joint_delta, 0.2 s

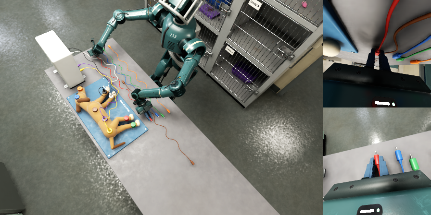R joints 86 29 -117 59 -120 84 -59, 598 -404 16, 10 -70 -71, -99 -15 0, 13. L joints 91 38 -122 84 -110 98 -31, 479 383 16, -11 70 -70, -99 -16 0, 13. Torso joints 406. Base. Camera 766 856 1266, -29 -36 -89, -85 52 7

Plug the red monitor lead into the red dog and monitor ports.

R528517499537497513485487 L520520512523506507515487 B500500500
